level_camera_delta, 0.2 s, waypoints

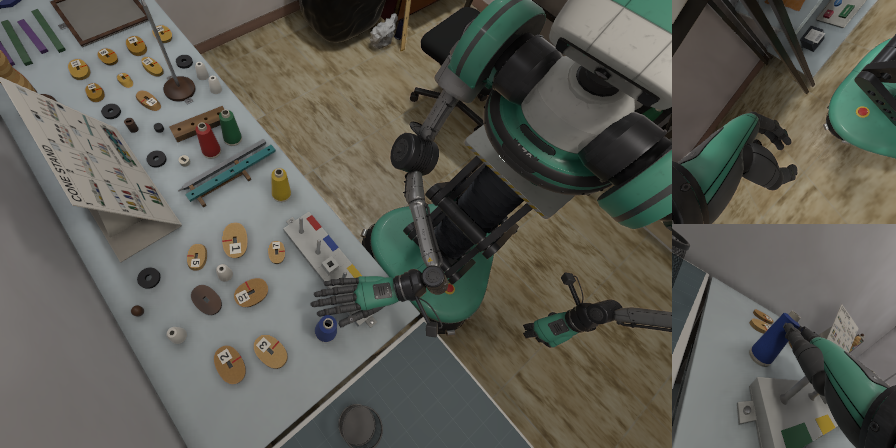R 100 910 180, -45 89 -7, -88 -45 -13, 29, tips 55 104 74, 26 143 97, 4 153 102, -18 145 98, -40 123 85. L 672 1072 176, 30 94 14, 87 -33 37, 30, tips 15 -24 124, 24 -69 125, 7 -69 126, -10 -40 66, -22 -39 59. Base. Camera 1698, 7 91 41, 100 -7 0

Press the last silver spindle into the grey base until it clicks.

R500515502501500502501t501500501m500500500r500500500l500500500 L499500499500500500501t500500500i500500500m500500500r500500500l500500500 B500500500
